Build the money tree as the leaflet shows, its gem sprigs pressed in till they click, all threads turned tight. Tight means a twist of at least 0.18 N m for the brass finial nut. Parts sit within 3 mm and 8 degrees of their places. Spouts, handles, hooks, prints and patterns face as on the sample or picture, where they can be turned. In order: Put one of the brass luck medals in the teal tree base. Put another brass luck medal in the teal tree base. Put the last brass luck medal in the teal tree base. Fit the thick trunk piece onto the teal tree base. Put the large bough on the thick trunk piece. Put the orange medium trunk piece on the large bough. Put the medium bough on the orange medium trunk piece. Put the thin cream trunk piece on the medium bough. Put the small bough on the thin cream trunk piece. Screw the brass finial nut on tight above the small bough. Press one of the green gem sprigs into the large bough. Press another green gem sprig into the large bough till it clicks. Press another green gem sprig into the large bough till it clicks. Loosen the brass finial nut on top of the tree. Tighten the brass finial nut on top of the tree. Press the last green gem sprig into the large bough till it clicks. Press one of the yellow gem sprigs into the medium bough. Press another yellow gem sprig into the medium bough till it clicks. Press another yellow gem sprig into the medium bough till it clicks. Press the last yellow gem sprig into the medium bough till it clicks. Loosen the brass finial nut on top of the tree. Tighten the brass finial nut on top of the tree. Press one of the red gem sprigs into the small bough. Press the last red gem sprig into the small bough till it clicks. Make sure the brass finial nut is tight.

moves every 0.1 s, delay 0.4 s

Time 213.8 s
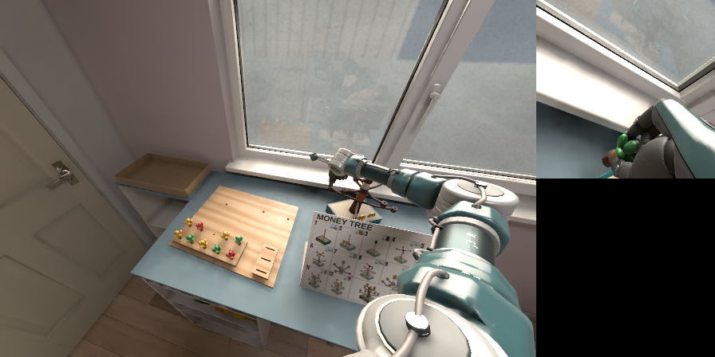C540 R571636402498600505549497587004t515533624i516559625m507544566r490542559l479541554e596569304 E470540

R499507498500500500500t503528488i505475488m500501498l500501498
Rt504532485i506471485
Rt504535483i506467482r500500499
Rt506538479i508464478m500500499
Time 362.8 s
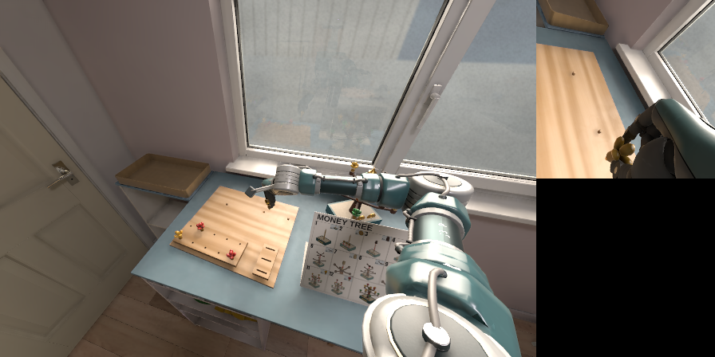C540 R503627365501600503468498595010t516530624i516564625m507545562r490543556l478542550e587571313 E470540

R550486496500514499500
R551486497500514500500
R551487496500513500500t503516495
R551487496500513500500e516488468
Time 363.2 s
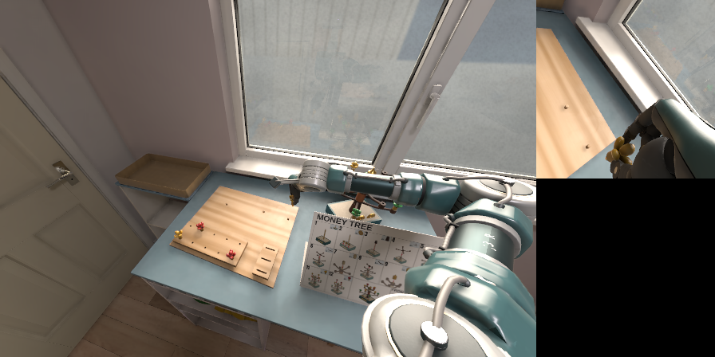C540 R525621364501600502490498599010t516530624i516564625m507545562r490543556l478542550e599564301 E470540

R551487496500513500500e513489468
R551487497500513499500e512489469
R552488496499513499500
R552488496499513500500
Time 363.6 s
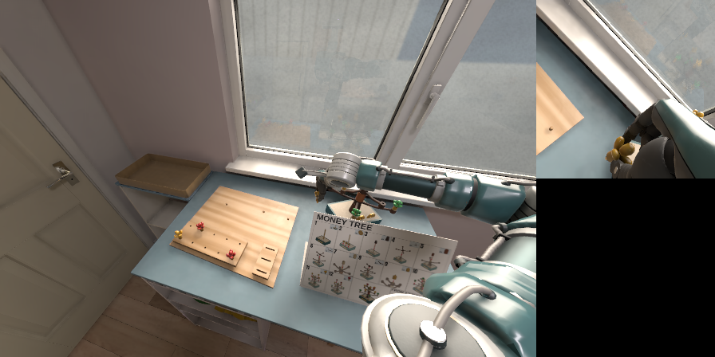C540 R548616363502600501510498599010t516530624i516564625m507545562r490543556l478542550e608556288 E470540

R552490497500512500500
R551491497500512499500t501515495
R551493496500511499500
R551496496500511499500e503497483
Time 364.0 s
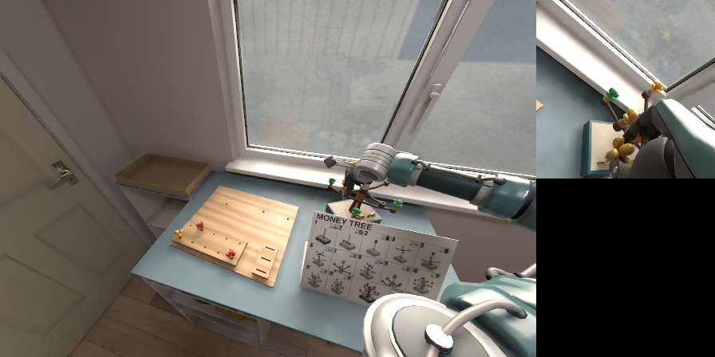C540 R570610362502600500530499595010t517530624i516564625m507545562r490543556l478542550e613551274 E470540

R543502497500509499500
R528509498500506500500
R514511498500503500500
hold
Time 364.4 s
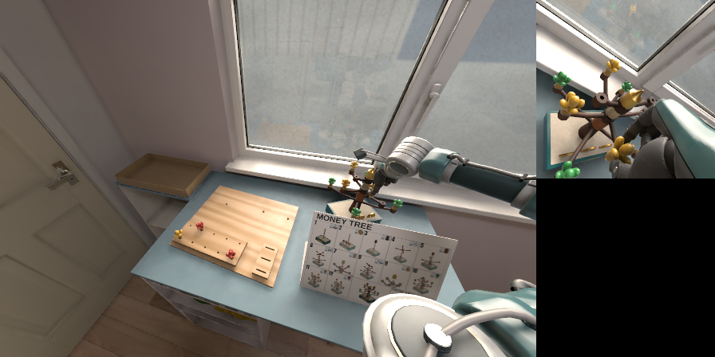C540 R593607361502600500546499589010t517530624i516564625m507545562r490543556l478542550e615546264 E470540

hold
hold
hold
hold
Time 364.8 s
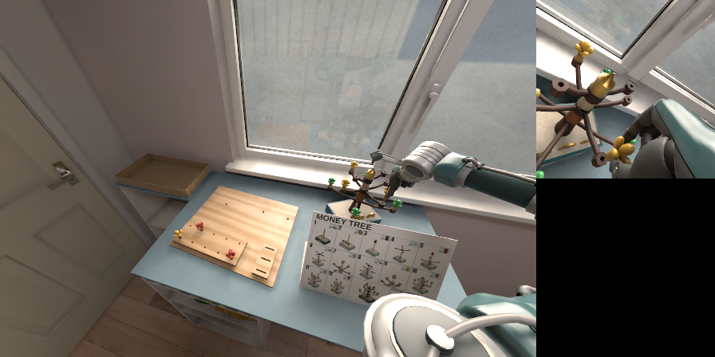C540 R604611361501600499553500585010t517530624i516564625m507545562r490543556l478542550e615546261 E470540

hold
R498500501
hold
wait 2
R499502499501502500500t500515496
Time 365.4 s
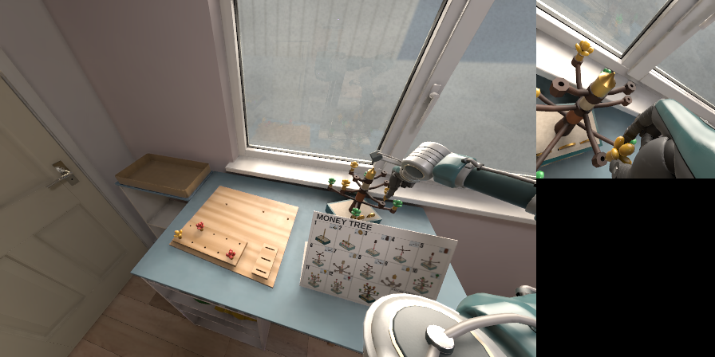C540 R604611361502600500553499585010t517530624i516564625m507545562r490543556l478542550e615546261 E470540

R499505498501503500500
R499505499
R499504499500501500500
R499505499
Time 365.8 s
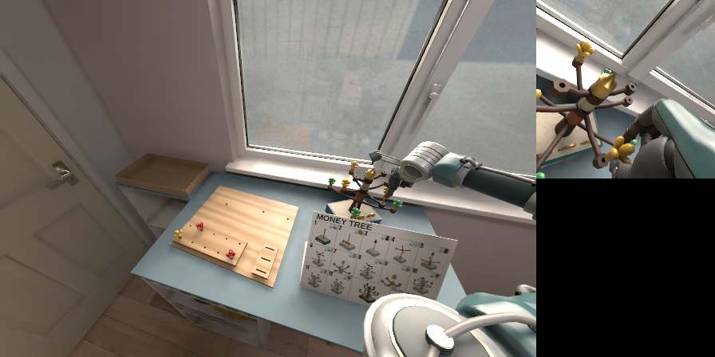C540 R604611361502600500553499585010t517530624i516564625m507545562r490543556l478542550e615546261 E470540

R499505499
R499505499
R499506499
hold
